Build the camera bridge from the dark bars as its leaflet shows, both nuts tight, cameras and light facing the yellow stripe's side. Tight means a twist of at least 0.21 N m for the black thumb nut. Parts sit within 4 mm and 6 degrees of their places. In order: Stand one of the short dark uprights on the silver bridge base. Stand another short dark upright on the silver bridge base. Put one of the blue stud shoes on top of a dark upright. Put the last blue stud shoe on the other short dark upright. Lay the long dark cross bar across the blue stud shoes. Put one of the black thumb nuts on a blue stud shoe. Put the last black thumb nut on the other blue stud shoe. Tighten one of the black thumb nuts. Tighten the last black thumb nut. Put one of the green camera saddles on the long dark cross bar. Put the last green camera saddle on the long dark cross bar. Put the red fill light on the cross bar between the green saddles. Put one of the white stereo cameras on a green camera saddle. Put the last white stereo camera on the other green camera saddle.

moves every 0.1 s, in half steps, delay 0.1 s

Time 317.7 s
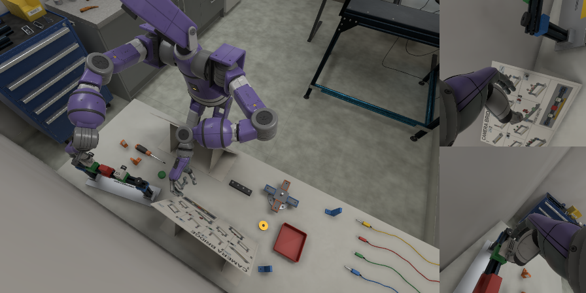C560 R356700352499600500405499531024t515527624i524567625m506567625r490543555e378640419 L463709326541578453575500566053t515488624i523419625m506419625r490460566e535656366

hold
R500502500
R500504500
R500508500502502500500
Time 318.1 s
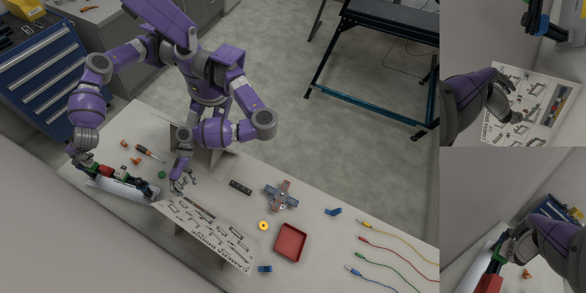C560 R356701352499600499405499531024t515527624i524567625m506567625r490543555e378640419 L463709326541578453575500566053t515488624i523419625m506419625r490460566e535656366

R500510498
R500512498502500501500
R500512498t503524492
R500512500
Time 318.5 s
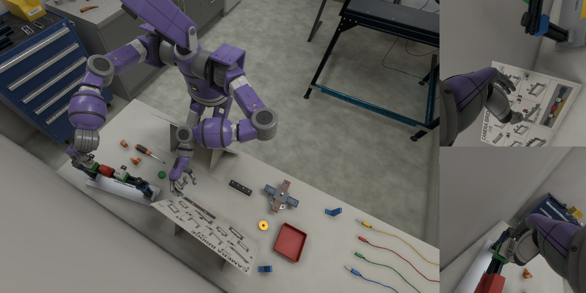C560 R356703352498600501405498531024t515527624i524567625m506567625r490543555e380643418 L463709326541578453575500566053t515488624i523419625m506419625r490460566e535656366

R500512500
R498512500
R500512500
R500508500
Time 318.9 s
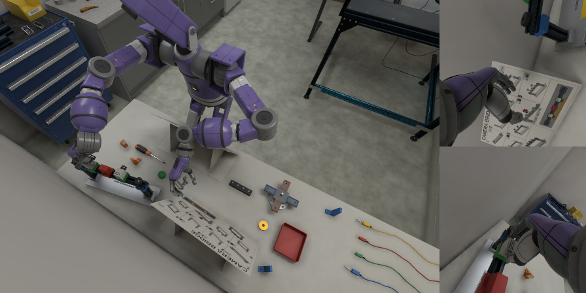C560 R356706352498600501405498531024t515527624i524567625m506567625r490543555e379644417 L463709326541578453575500566053t515488624i523419625m506419625r490460566e535656366

R500506500
hold
hold
R500500500
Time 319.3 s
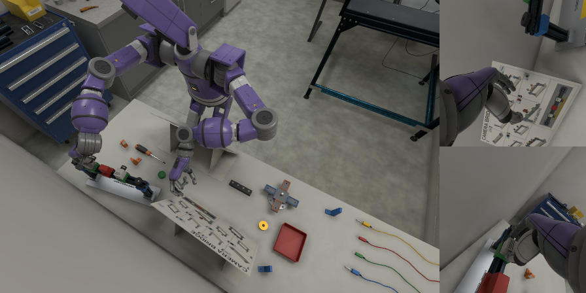C560 R356706352498600501405498531024t515527624i524567625m506567625r490543555e379644417 L463709326541578453575500566053t515488624i523419625m506419625r490460566e535656366

R500498500t502518495i499490498m500491497
Rt501506499i499497499m500497499
Rt500499500i500501500m500501500
Rt500499500
Rt500499500i500502500m500502500
Rt500498500i500502500m500502500
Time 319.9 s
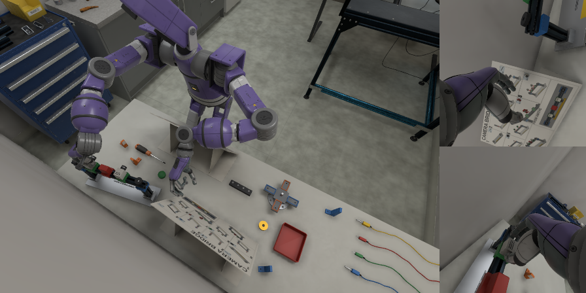C560 R356706352498600501405498531029t515525624i524569625m506569625r490543555e379644417 L463709326541578453575500566053t515488624i523419625m506419625r490460566e535656365

Rt500494500i500505500m500506500r500499502
Ri500505500m500505500r500499505
Rr500498508
Rt500499500r500498506
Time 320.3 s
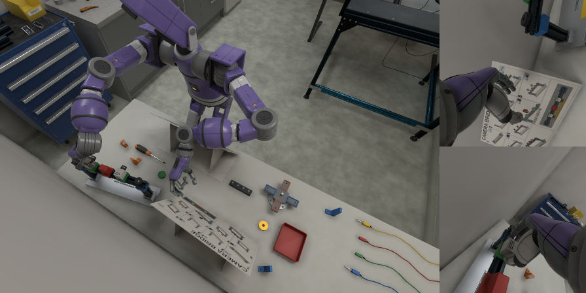C560 R356706352498600501405498531040t515519624i524574625m506574625r490541560e379644417 L463709326541578453575500566053t515488624i523419625m506419625r490460566e535656366

Rr500499505
hold
Rr500500502
hold
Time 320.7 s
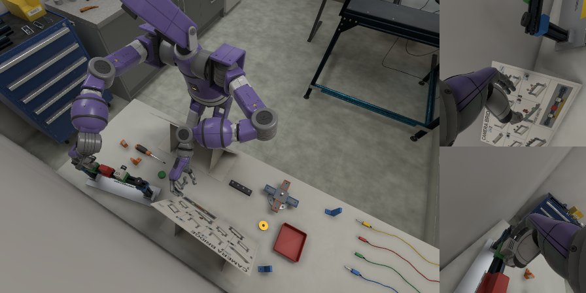C560 R356706352498600501405498531040t515519624i524574625m506574625r490540566e379644417 L463709326541578453575500566053t515488624i523419625m506419625r490460566e535656366

hold
R500494500t500497500i500503500m500503500
R500486500
R500474500
R499464504t500498500i500502500m500502500
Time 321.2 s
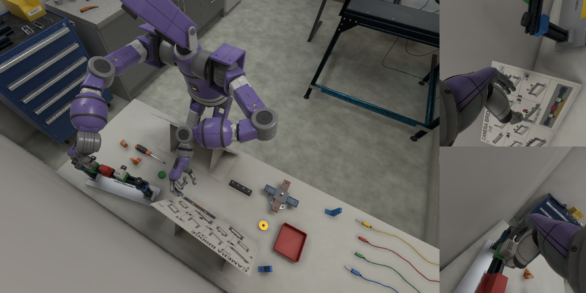C560 R356703352498600501405498531045t515517624i524577625m506577625r490540566e379642418 L463709326541578453575500566053t515488624i523419625m506419625r490460566e535656365

R495452514t500493500i500507500m500507500
R491446529t500493500
R480448551
R472456569
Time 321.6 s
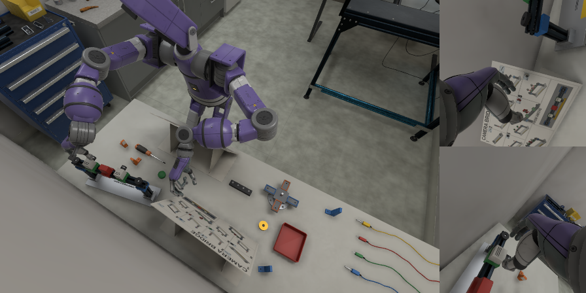C560 R353691360498600501405498531059t515510624i524584625m506584625r490540566e374634424 L463709326541578453575500566053t515488624i523419625m506419625r490460566e535656366

R467464587
R464474594
R465484589
R471494573
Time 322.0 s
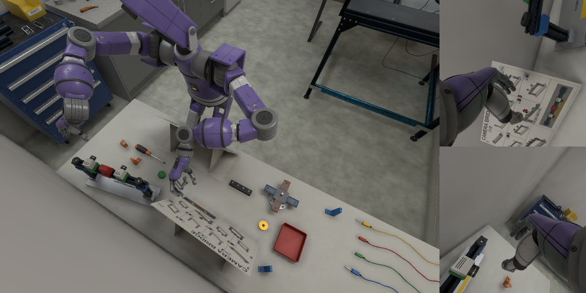C560 R346686377498600500405498531059t515510624i524584625m506584625r490540566e360626442 L463709326541578453575500566053t515488624i523419625m506419625r490460566e535656366

R480498551
R489500530
R495502514
hold
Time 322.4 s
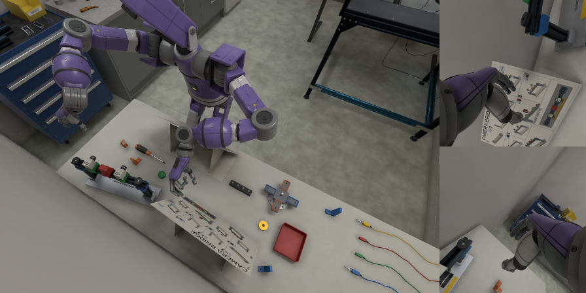C560 R343686385498600501405498531059t515510624i524584625m506584625r490540566e356625450 L463709326541578453575500566053t515488624i523419625m506419625r490460566e535656366

hold
R500500500
hold
hold
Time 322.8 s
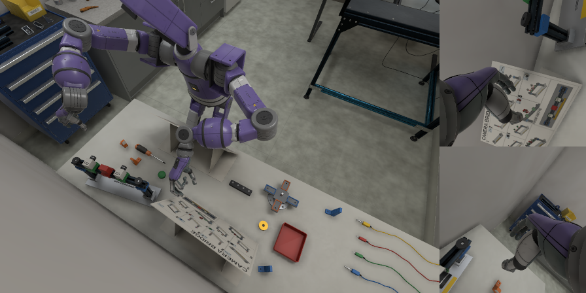C560 R343686385498600501405498531059t515510624i524584625m506584625r490540566e356625450 L463709326541578453575500566053t515488624i523419625m506419625r490460566e535656366

hold
hold
hold
hold
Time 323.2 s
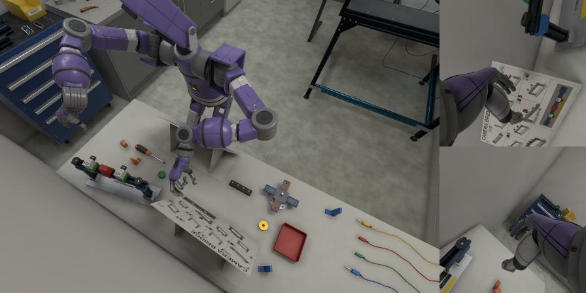C560 R343686385498600501405498531059t515510624i524584625m506584625r490540566e356625450 L463709326541578453575500566053t515488624i523419625m506419625r490460566e535656365

done
